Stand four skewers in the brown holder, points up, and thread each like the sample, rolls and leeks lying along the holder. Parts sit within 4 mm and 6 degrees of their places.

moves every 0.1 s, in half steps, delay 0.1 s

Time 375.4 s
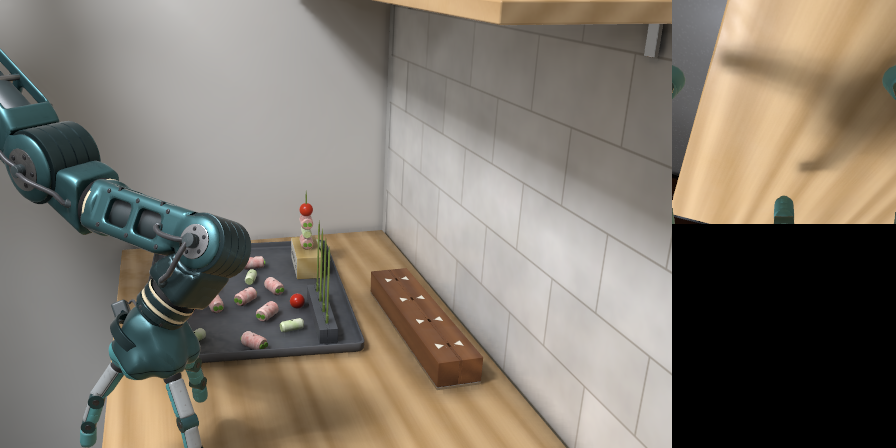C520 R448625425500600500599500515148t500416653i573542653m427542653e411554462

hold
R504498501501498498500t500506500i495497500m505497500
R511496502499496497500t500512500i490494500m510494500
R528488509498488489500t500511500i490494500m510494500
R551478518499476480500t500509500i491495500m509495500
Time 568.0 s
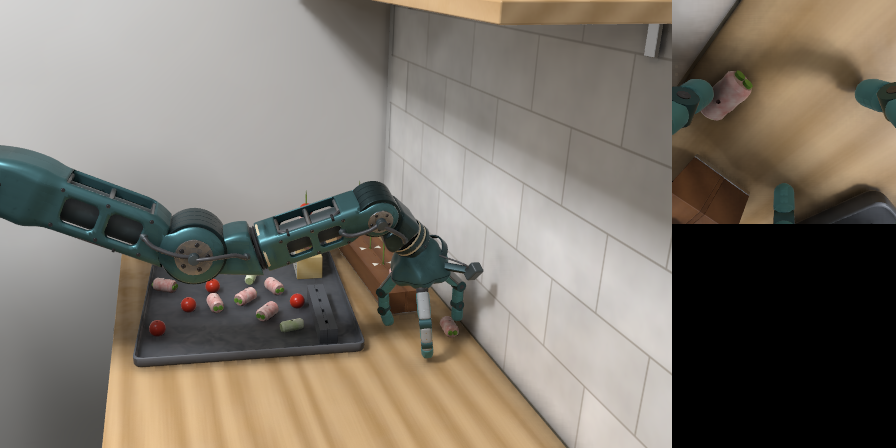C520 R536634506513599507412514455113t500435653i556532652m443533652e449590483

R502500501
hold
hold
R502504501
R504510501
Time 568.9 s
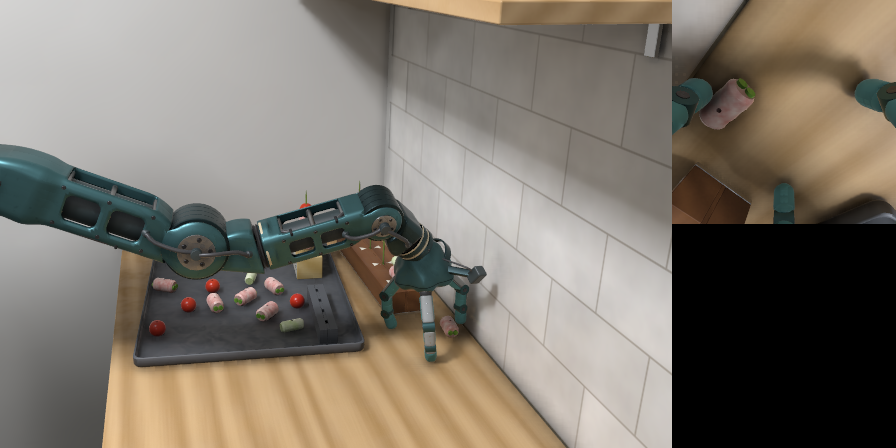C520 R537636506513599507412514455114t500435653i556532652m443533652e450588483

R488502499499500502500
R485504497498500503500
R482504498498500503500
R479502498499500504500
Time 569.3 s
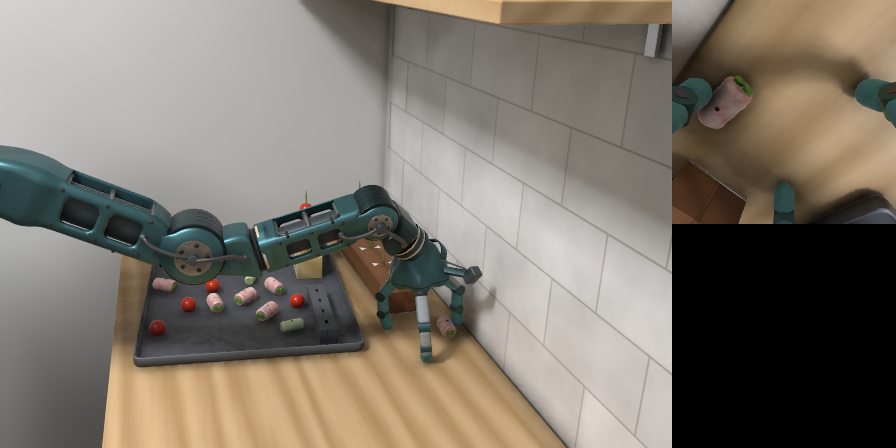C520 R535636506512599506412513455114t500434653i556532652m443533652e448591483

R479502498i501500500
R478502497
R478502497
R482502498
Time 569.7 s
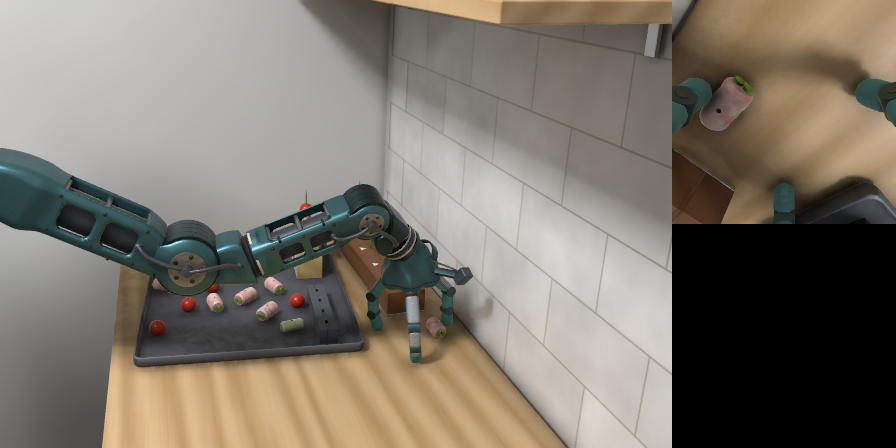C520 R531636505510599506412512454114t500434653i556533652m443533652e446596483

R488502499
R494502498
R500500500
R504496501
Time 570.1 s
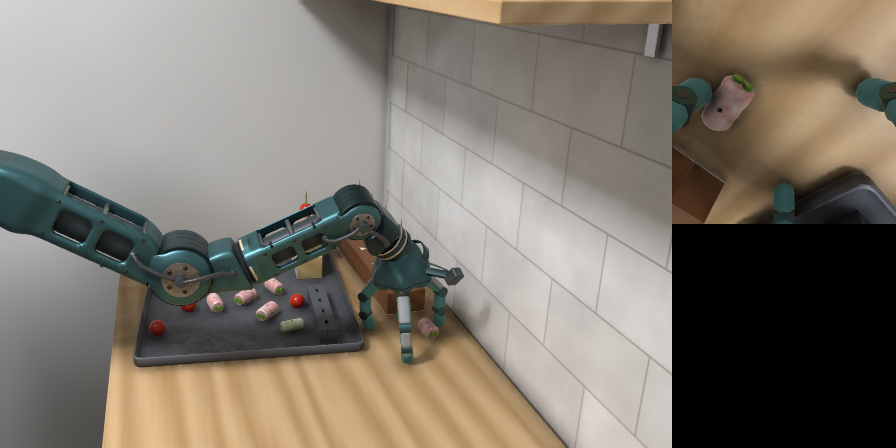C520 R528636505510599506412512454114t500434653i557533652m443533652e444599483

R507484500
R507474500
R504478501
hold
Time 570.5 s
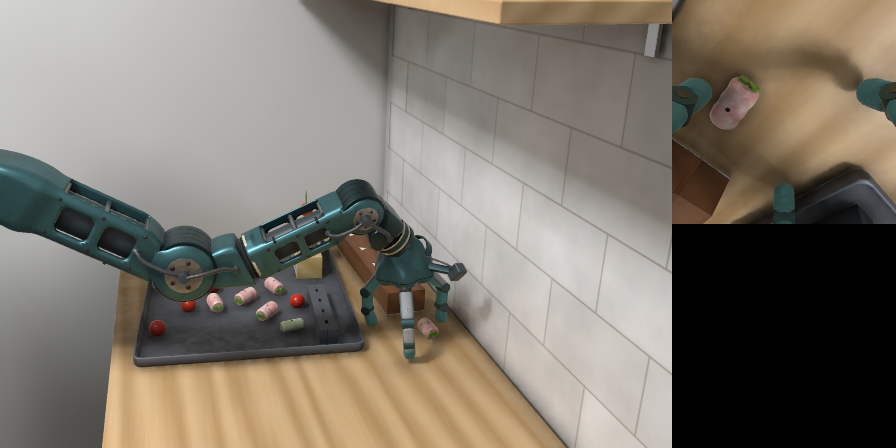C520 R529633505510599506412511454114t500434653i557533652m443533652e445597483

hold
hold
R500490500496498499500t500506499i495497500m506497500
R500476500491494496500t500511499i490494500m511494500
R501446506478482490500t500511500i489494500m511494500
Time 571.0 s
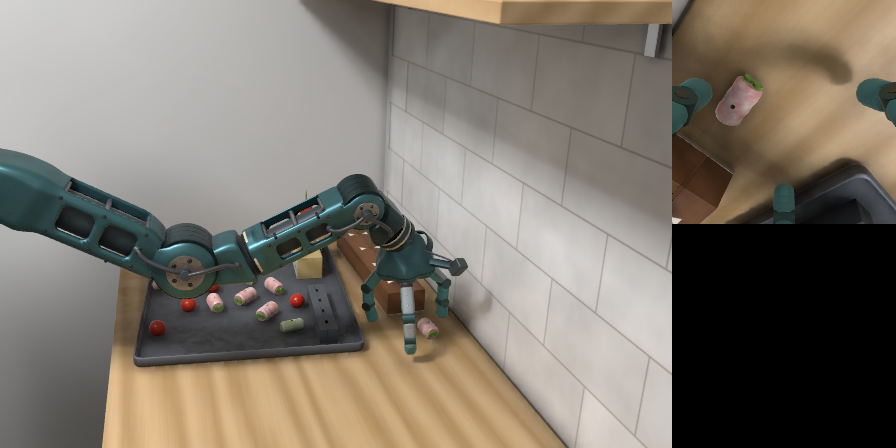C520 R529632505510599505412511454112t500436653i556532652m444532652e445596483

R500420507464472485500t500508500i489494500m511494500
R502404508450460481500i489494500m511494500
R502406508441452480500t500504500i489494500m511494500
R502420511437448479500t500505500i490494500m510494500
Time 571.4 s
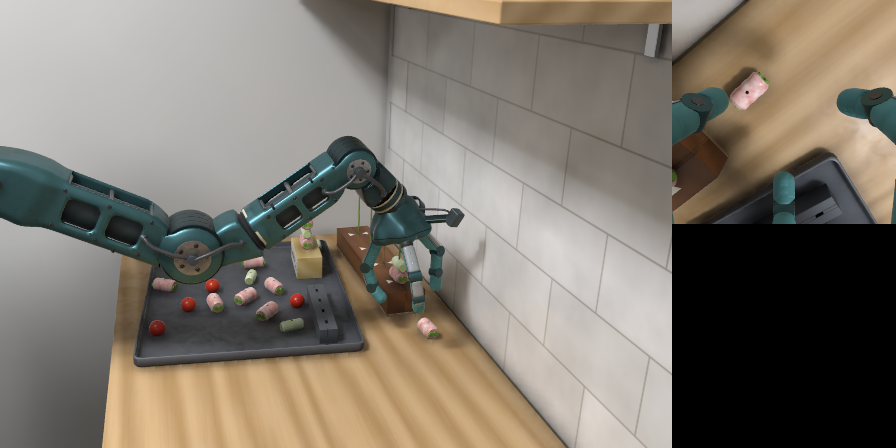C520 R530616506522596484424506435084t500447652i543525652m458524652e447592489

R502442508436448481500t500510500i490494500m510494500
R502470508435448482500t500512500i490494500m509495500
R503492507435448482500t500512500i496498500m504498500
R503502507434446484500t500512500i496498500m503498500
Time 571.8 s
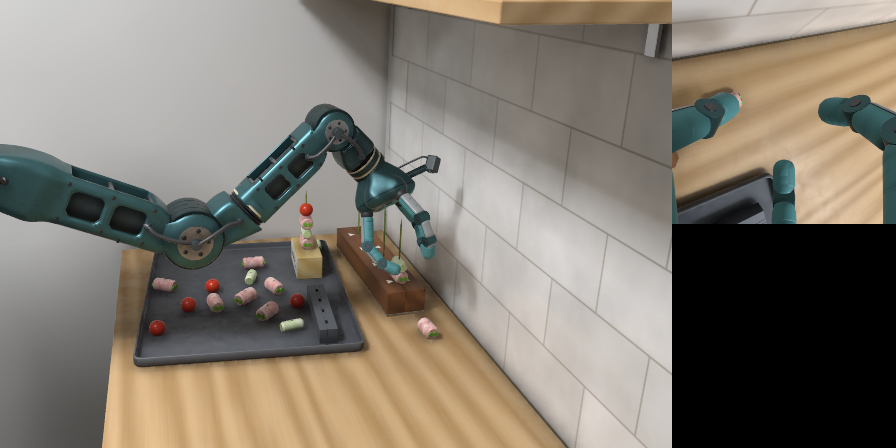C520 R531603507547576455453479414059t500457652i531518652m470517652e444592497

R502504504434446484500t500502500i496498499m504498499
R502504504434446487500t500503499i490494498m509495498
R502504504433446488500t500503500i499500500m501500500
R503504502433446491500i499499500m501499500
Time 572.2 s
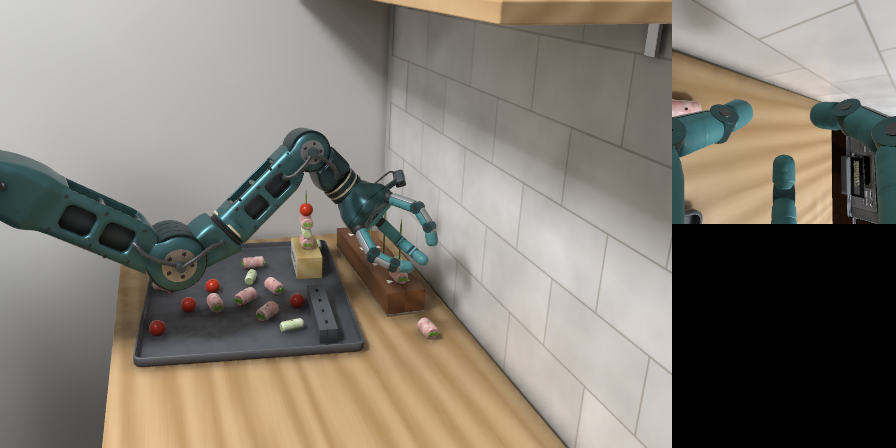C520 R532603508574545450483441421045t500465652i525515652m475514651e436602499

R503504502433446491500t500500501i504502501m496502501
R504504501432446493500t500501500
R503502499433446496500
R504502501433446496500t500501500
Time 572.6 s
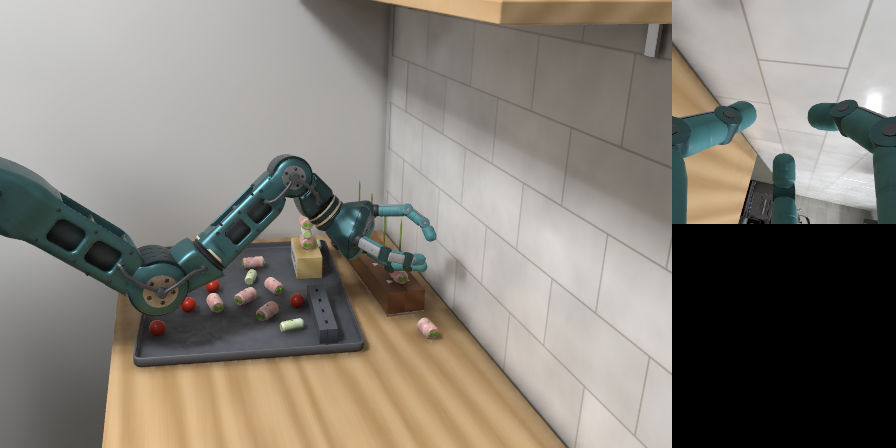C520 R533603509593519468503410456044t500468652i526515652m474515652e429611496

R506500499432446497500
R506500499432448500500
R506500502433448503500
R506500502433448503500
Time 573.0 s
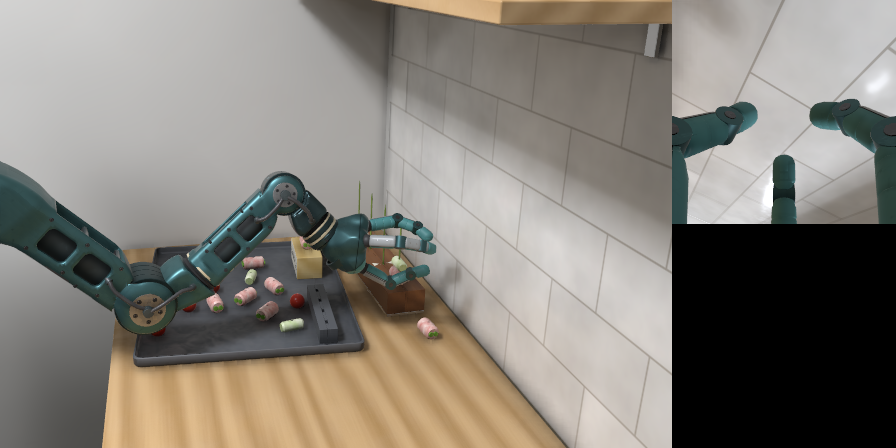C520 R534602509600510501509401508045t500469652i526515652m473515652e427615490

R506498502432448505500
R506498502431448506500
R508496503431448509500
R508496503431448509500
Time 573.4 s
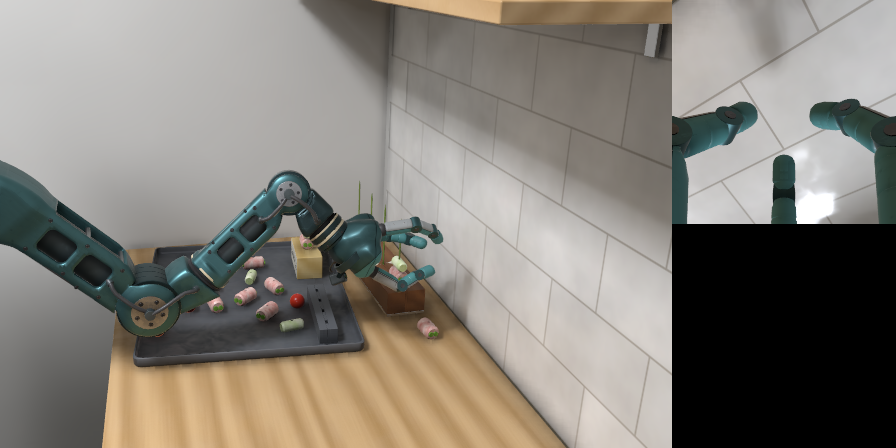C520 R535603511593521531500418557045t500469652i526515652m473515652e430613487

R509496504430450511500
R508498506431450513500
R508496506431450513500
R507496504429452515500
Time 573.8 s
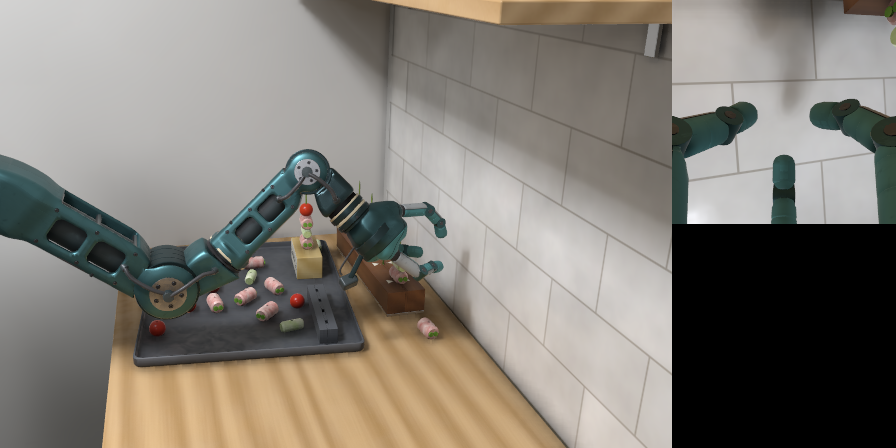C520 R537603512574549546477455586045t500469652i526515652m473515652e438605487

R507502507430452518500
R508522510430454518500
R506546509433456517500
R504568508440462517500
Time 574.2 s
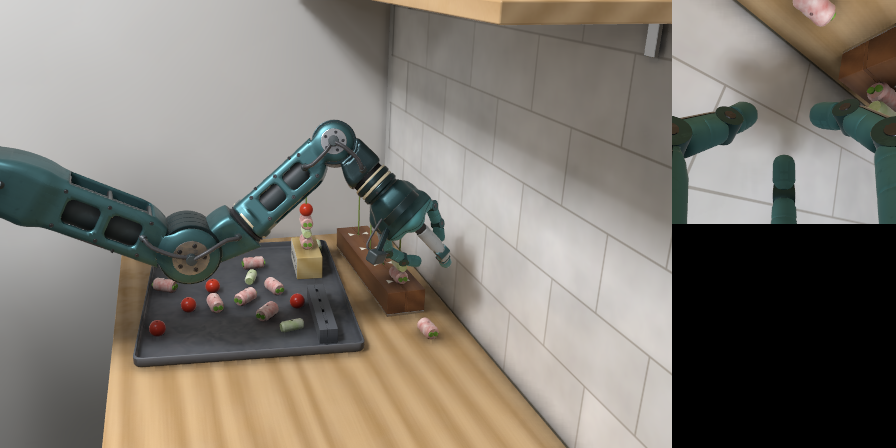C520 R538605513551579535449496586045t500469652i526515652m473515652e445593492

R506578506452470514500
R504560505470482509500
R502536501485490504500
R500514500
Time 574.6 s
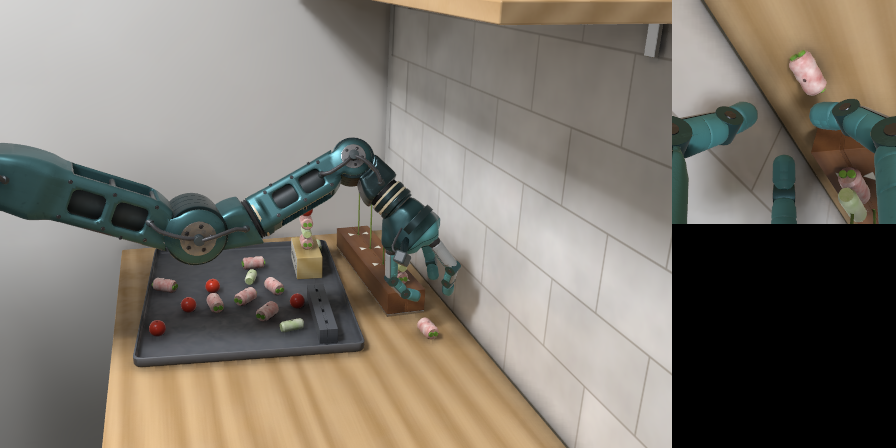C520 R539620514536592514430517569045t500469652i526515652m473515652e446588496

hold
hold
R498508499
R499520497500502500500
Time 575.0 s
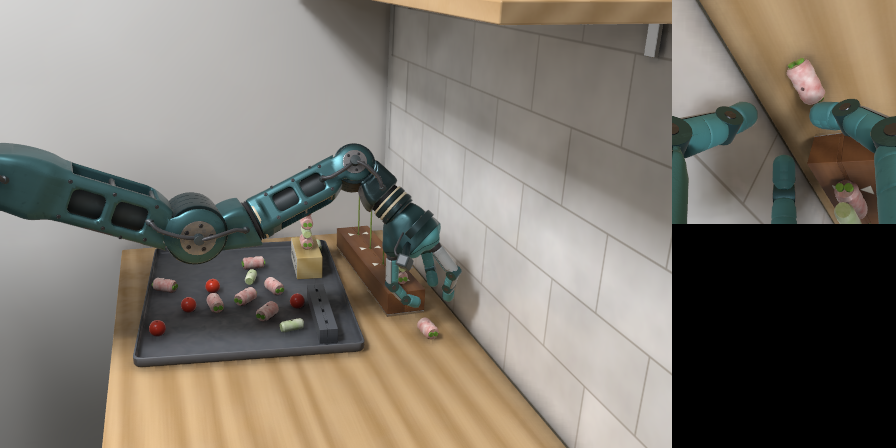C520 R539621513535593512429518568045t500469652i526515652m473515652e446589496

R502530494
R501536491498504499500
R501538491
R501536496
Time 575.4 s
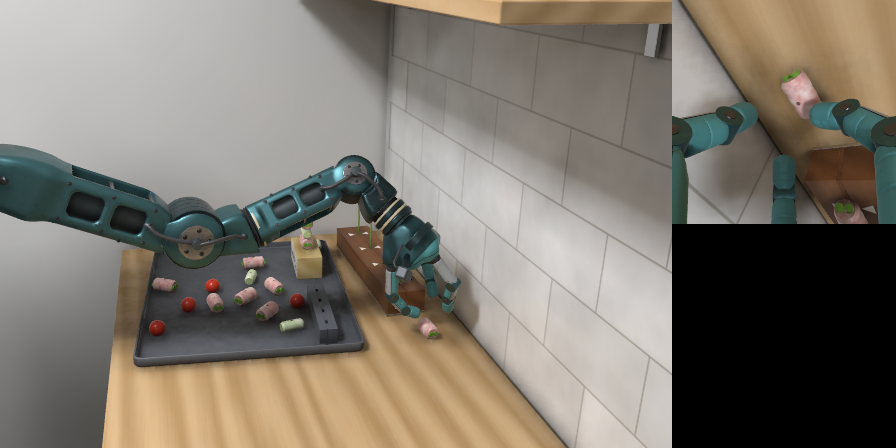C520 R539627512536593511430519569045t500469652i526515652m473515652e445591496

R499530497
R500524500t500503500i498499500m501499500
R500514500t500508500i493496500m506496500
R500506500t500512500i490494500m509495500
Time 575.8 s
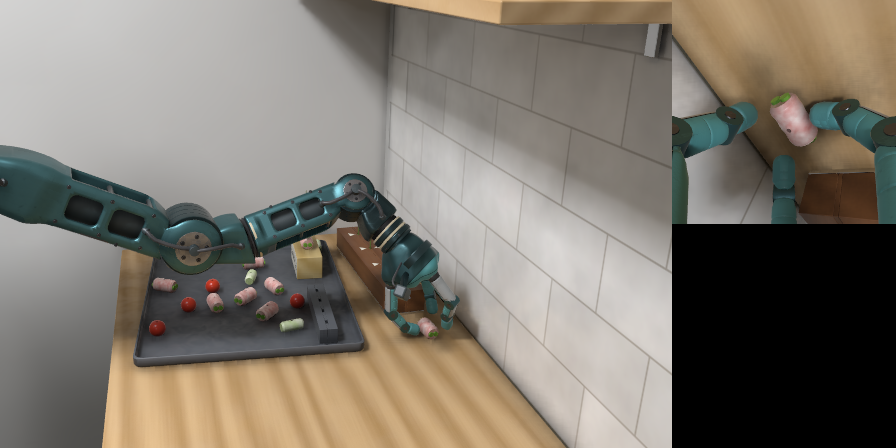C520 R539634512536593511430519569044t500469652i526515652m473515652e444592495

R500502500t500512500i490494500m510494500
Rt500505500m510494500
R500502500t500501498i496498497m503498498
Rt500503497i491495495m506497496
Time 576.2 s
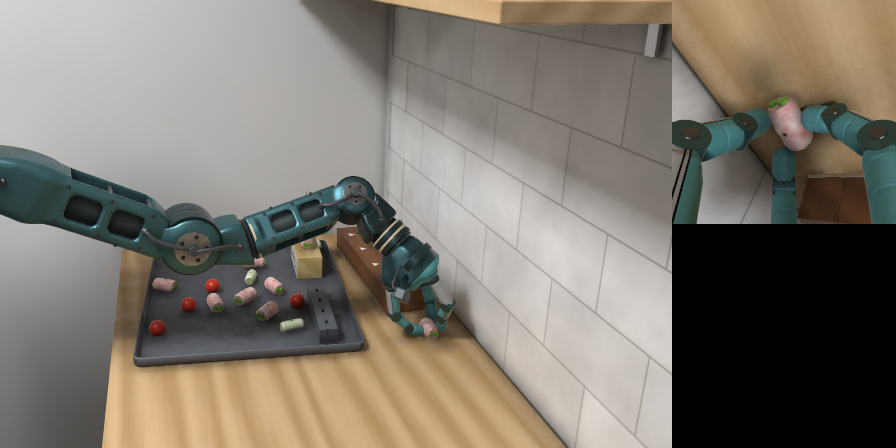C520 R539634512536593511430519569027t500480653i520512654m480511654e444592495

R501502498t500506496i487493492m509495493
R500494500i489494494m509495495
R500486500t500505498i489494495m508496496
R500482500i491495496
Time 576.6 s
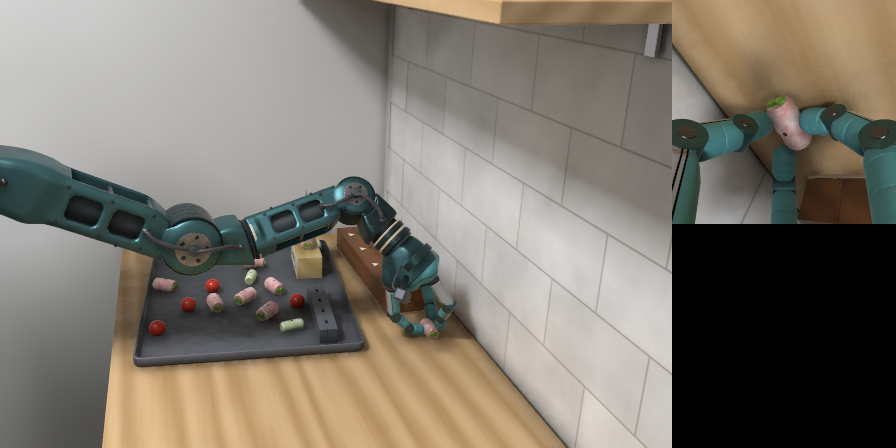C520 R539634512536593511430519569022t500482650i518511652m483510650e444593495

R500482500
R500488500
hold
hold
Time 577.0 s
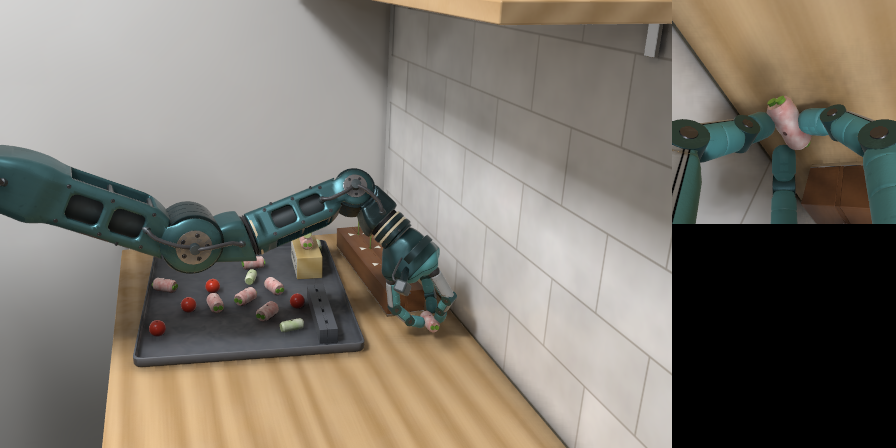C520 R539631512536593511430519569021t500483650i518510651m483510650e444592495

R500492500
R500478500m504497499
R500452500t500501500i493496497m502499499
R499428502
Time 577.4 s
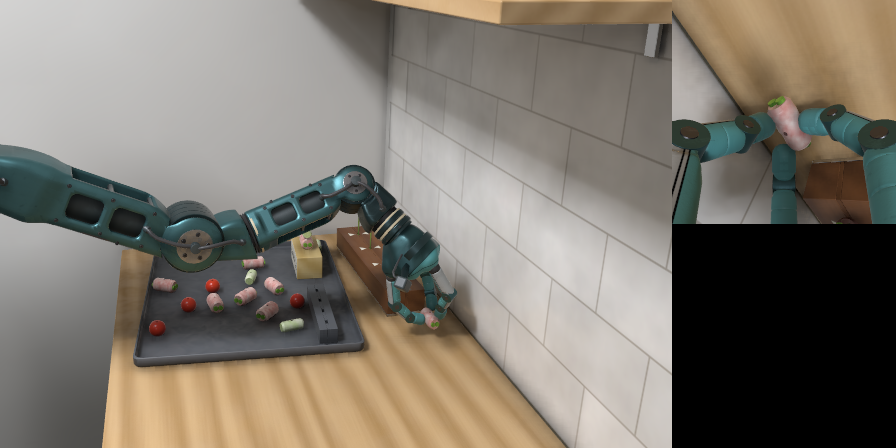C520 R539629512536593511430519569020t500484650i518511651m485509650e445591496

R496410509
R494406520501502498500
R489404538
R482404555499500497500
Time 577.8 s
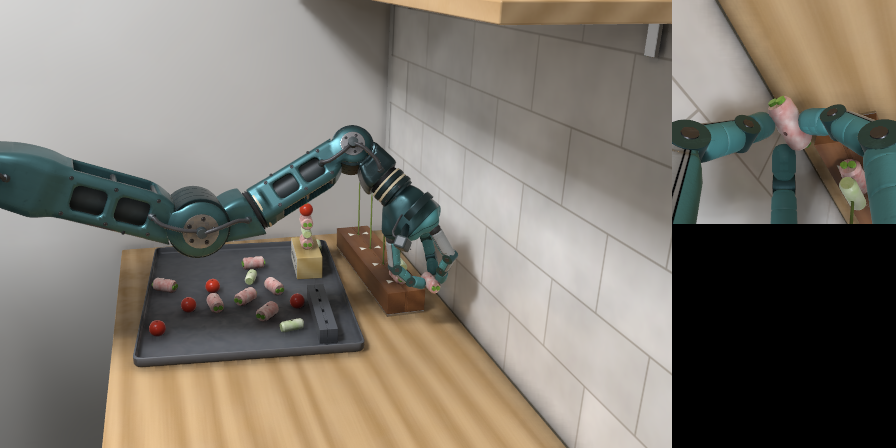C520 R538612514537592511431519570020t500483650i518511652m484509650e447585498

R478406568498500496500
R477414574499502494500
R477436574501502496500
R476464571501500496500
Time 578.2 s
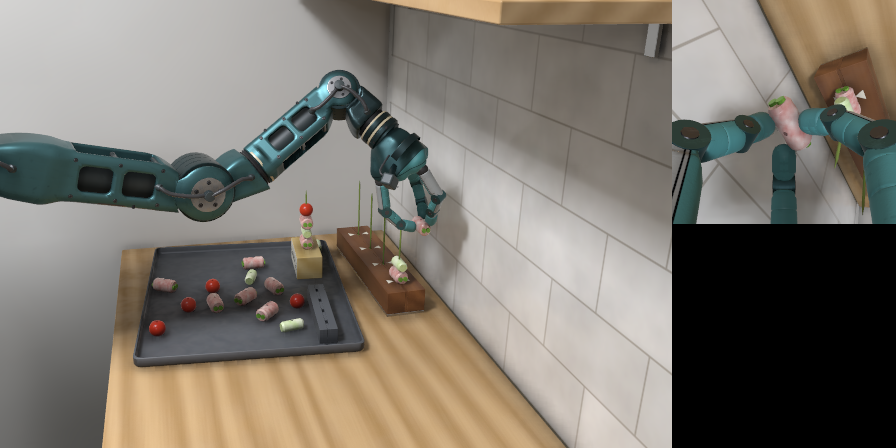C520 R534592527540591510432522570020t500484650i518511652m484509650e447574507

R480488561
R485504548499500497500
R491516530499500497500
R495522514
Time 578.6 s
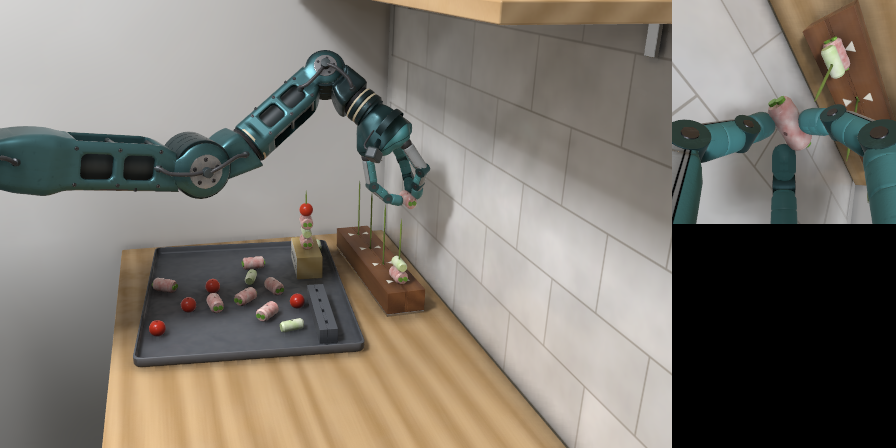C520 R530587540542590510433523570020t500484650i518511652m484509650e444569515

R498514506
hold
hold
hold
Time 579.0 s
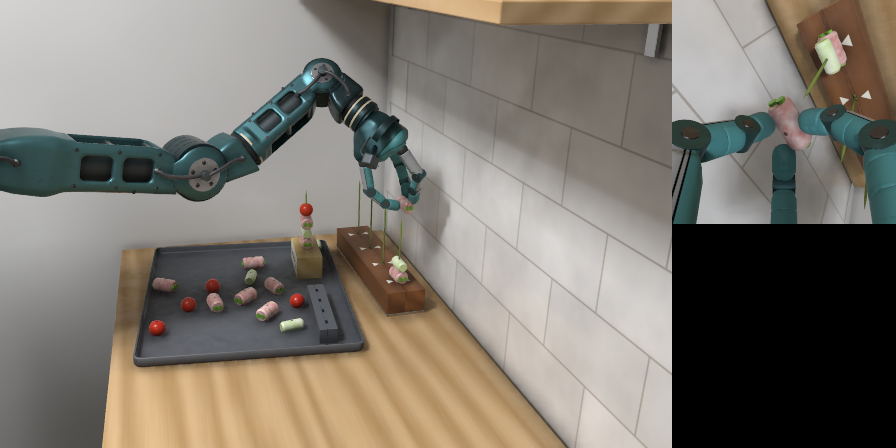C520 R529590542543590510433524570020t500484650i518511652m484509650e443571516

R497502493498502499500
R495506489497504501500
R492508490497504501500
R494508491497504501500
R497508493
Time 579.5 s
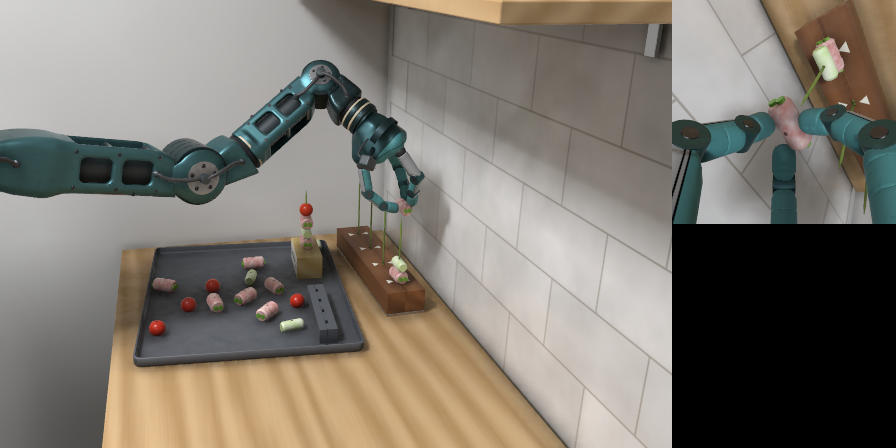C520 R528591541543590508434525571020t500484650i518511652m484509650e443573516

R499506497498500499500
R498508499
R500510500
hold
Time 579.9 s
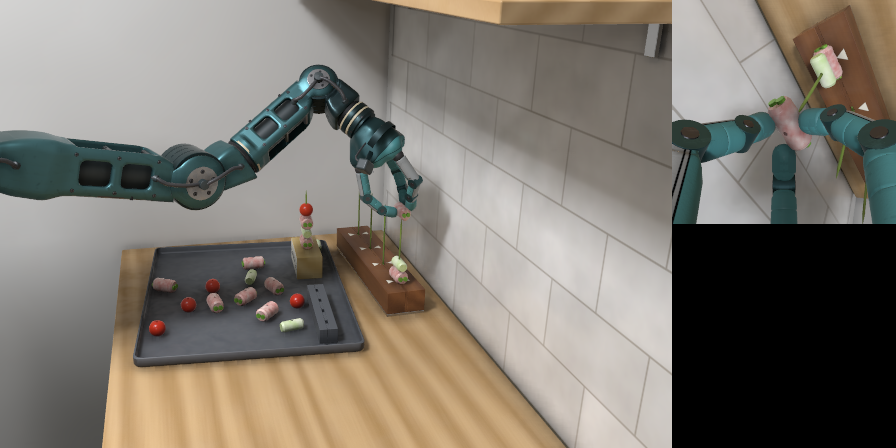C520 R528593540543590507435526571020t500484650i518511652m484509650e442575516

R500502500
hold
hold
R500506500
R500518500
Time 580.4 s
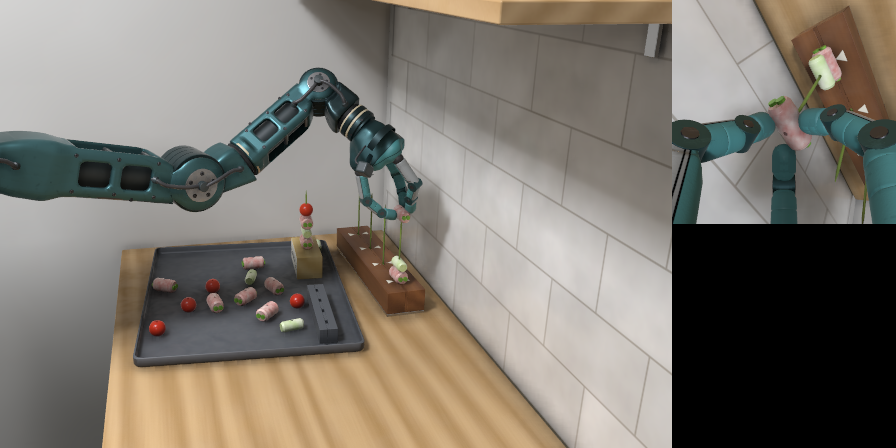C520 R528594540543590507435526571020t500484650i518511652m484509650e442575516

R498538499
R498554499
R500564500
R500562500
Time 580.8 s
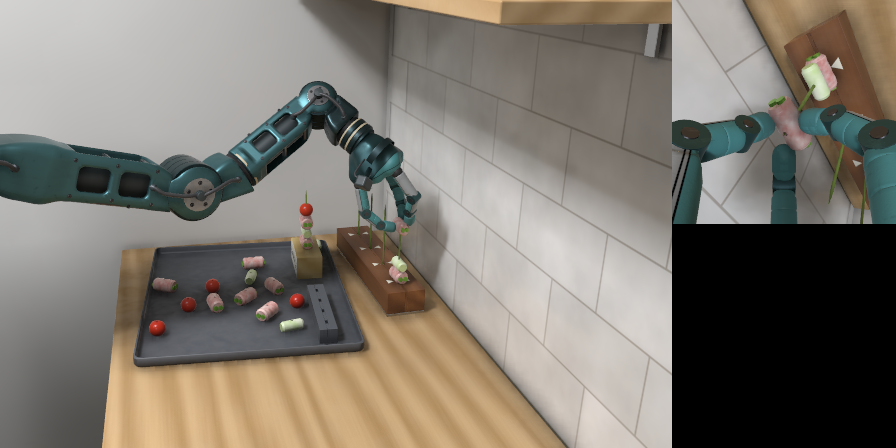C520 R528601540543590507435526571020t500483650i518511652m484509650e441580515

R500546500
R500528500
R500512500t500498500i497498498m499500500
Rt500491501i503502500m494504502
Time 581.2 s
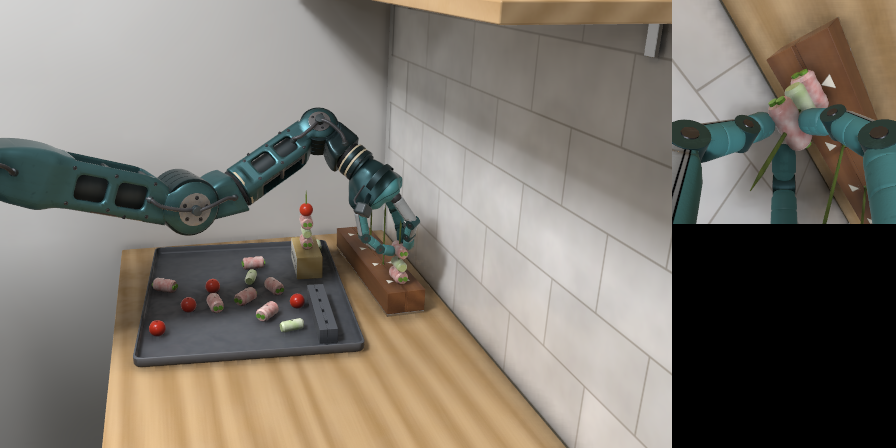C520 R528611540543590507435526571020t500483650i518511651m484509650e439584514

Rt500487502i507504501m490506503
Ri508505501
Ri506503501m494503501
hold
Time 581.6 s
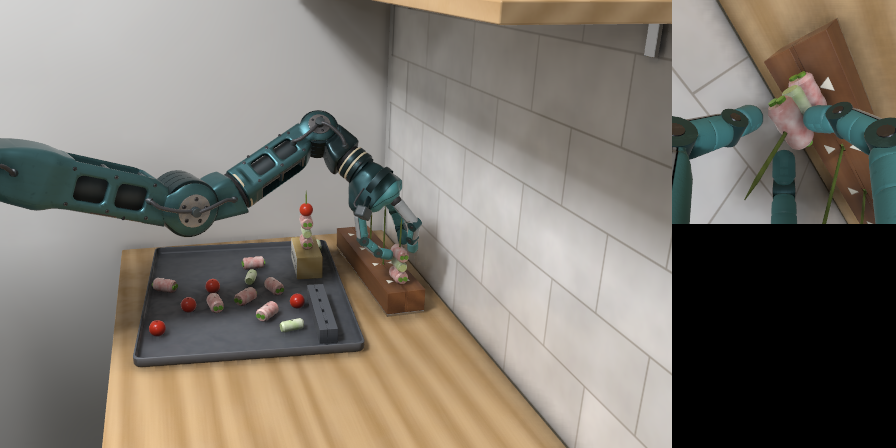C520 R528612540543590507435526571038t500472652i523514652m476514652e439585514

R500498500t500498500i502501500m498501500
R500492500503502499500t500492500i507504500m493504500
R499480497509504497500t500487500i511506500m489506500
R499452494524510492500t500484500i514508500m485508500
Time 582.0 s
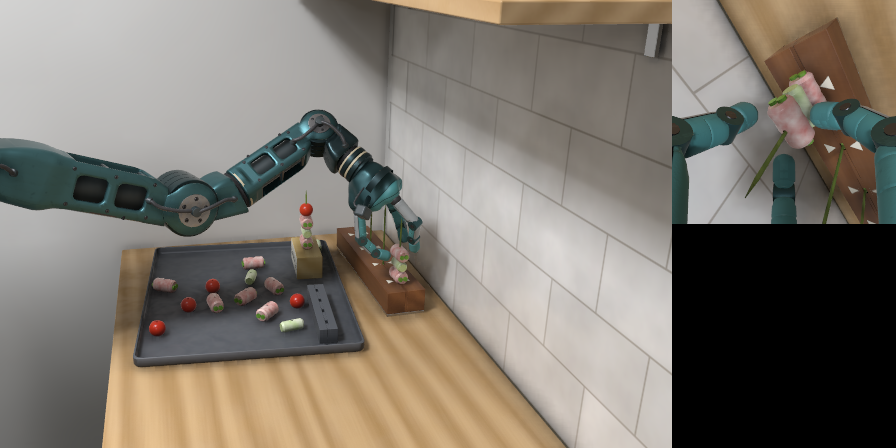C520 R528611540543590507435526572047t500468652i528516652m473516653e439585514

R500428493538518490500t500483500i516509500m484509500
R500410490553526485500t500482500i516509500m484509500
R500406490564532483500
R500412490571536485500
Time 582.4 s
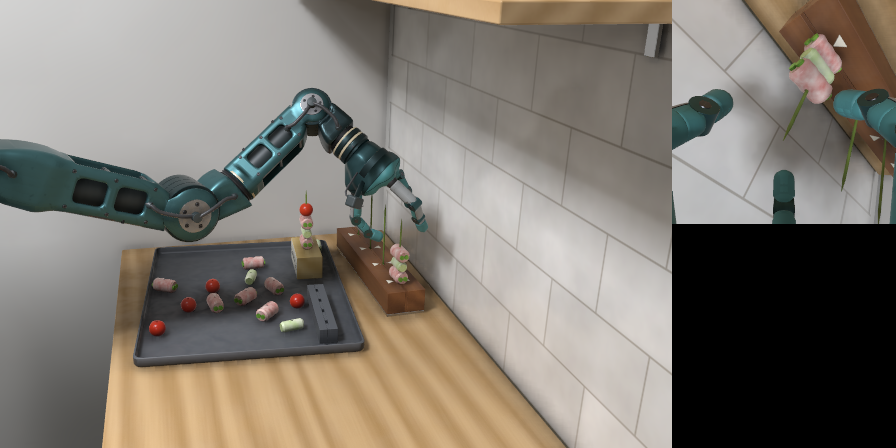C520 R528597539553582524447510584088t500447653i545526653m455526653e440586511

R500424490572538486500t500498500
R500452490571538488500
R501478491571540488500
R501494491570542489500
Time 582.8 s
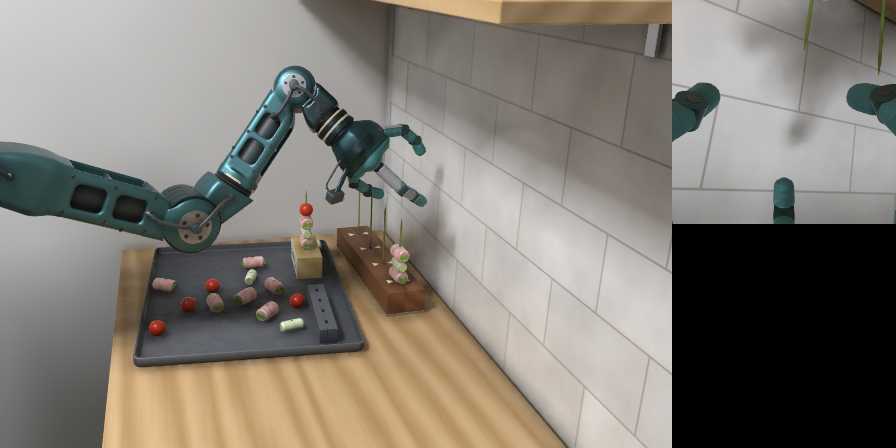C520 R528581538570556544470467590101t500440653i551529652m449529653e441590506

R500500493570542492500
R499502494571542495500
R501502496570542497500
R501502496569544498500
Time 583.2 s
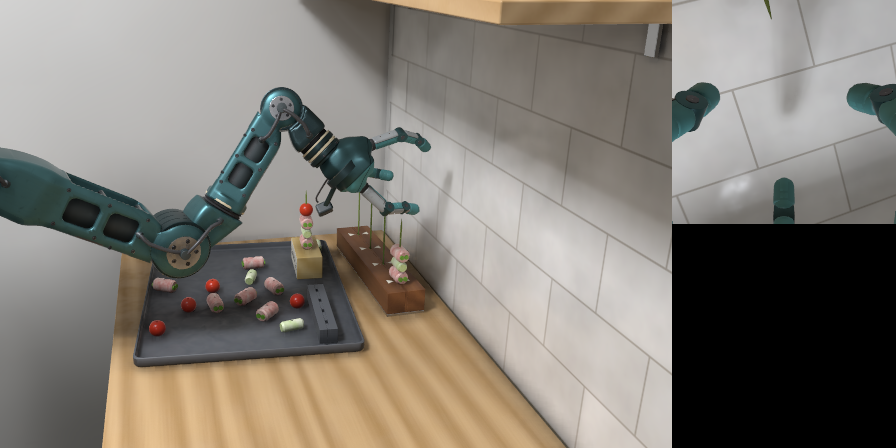C520 R529579536587528541492426567102t500440653i551529652m449529653e437598503

R501502496569546501500
R501502496568546503500
R501502496567546504500
R502500497569546505500
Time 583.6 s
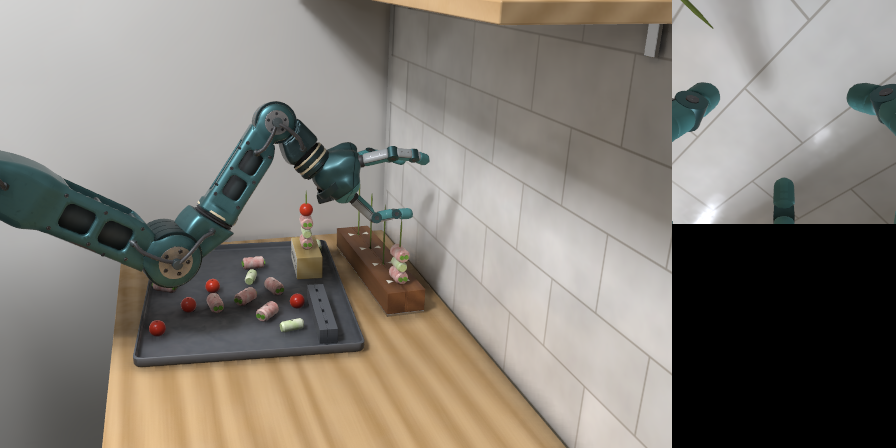C520 R529579534597512519507403522102t500440653i551529652m449529653e433602504

R503498495569546508500
R502498494567546512500
R502498494566546513500
R503496495568546514500
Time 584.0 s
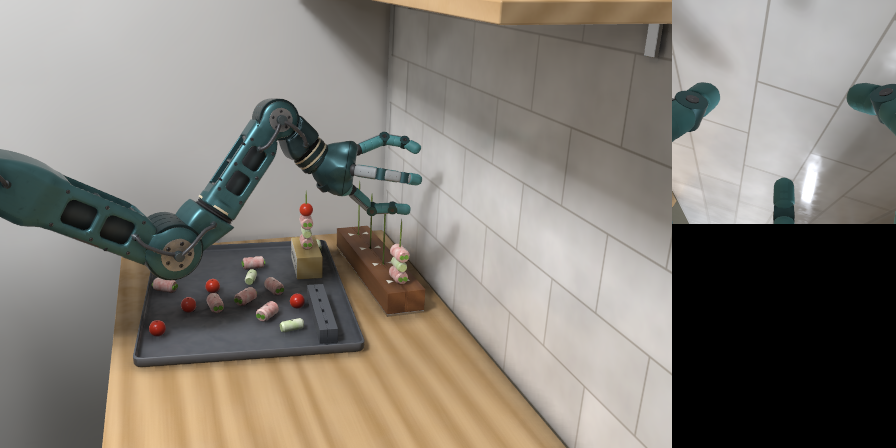C520 R530579533598515491511406469102t500440653i551529652m449529653e434599507

R503496495566546516500
R504496493567546519500
R503498492566546520500
R504504491565546522500
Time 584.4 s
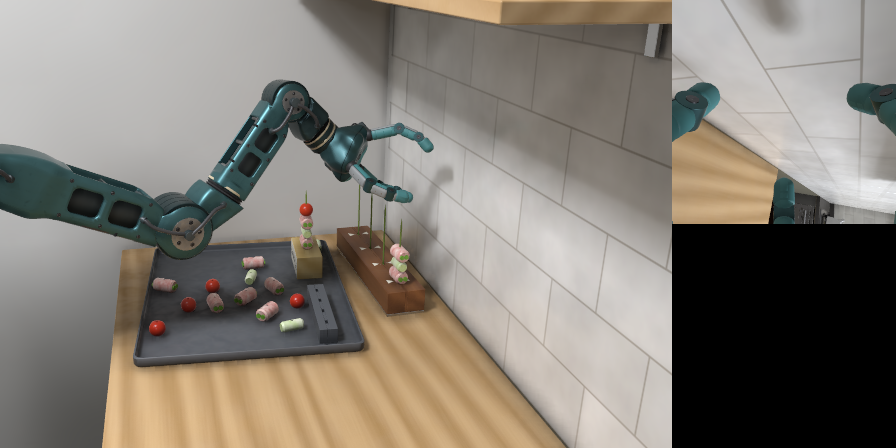C520 R530579531588536470502434425102t500440653i551529652m449529653e438591510

R504516491565544525500
R506542492564542526500
R506568492564542526500
R505586489565542529500
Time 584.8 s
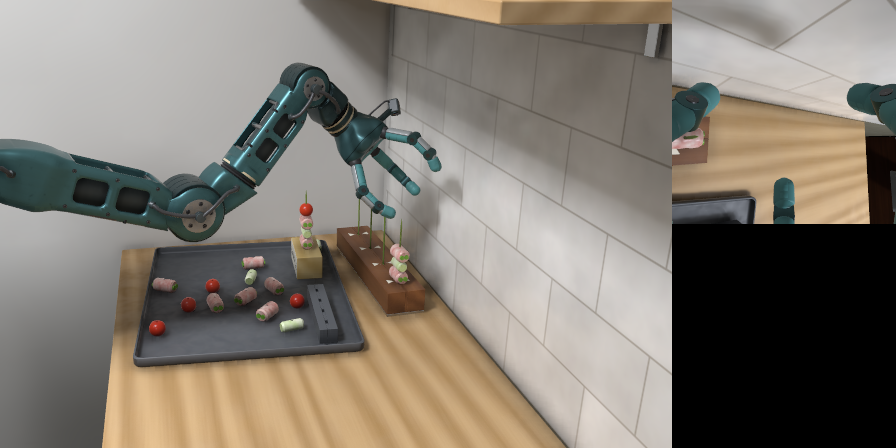C520 R530584530568566469481474405102t500440653i551529652m449529653e443584507

R505594489565542532500
R505596489562540533500
R503596488560538533500
R502590489553532529500
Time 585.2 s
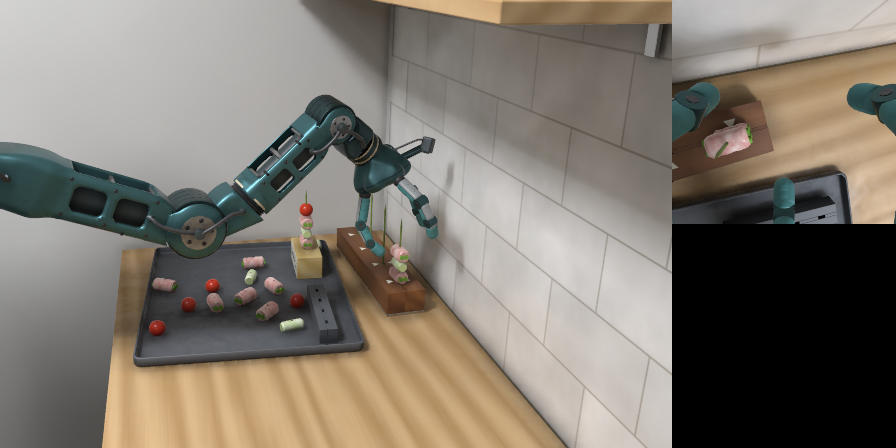C520 R531607528540591492450514415102t500440653i551529652m449529653e445590496

R503584492542524524500
R501560496526516515500
R499532497513508506500
R500512500506502502500
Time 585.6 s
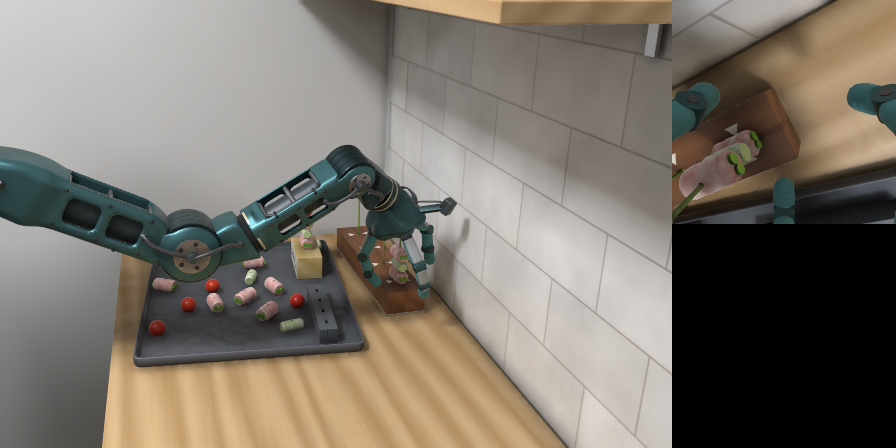C520 R531622527526596511434525429102t500440653i551529652m449529653e445594491

hold
hold
hold
R500508500
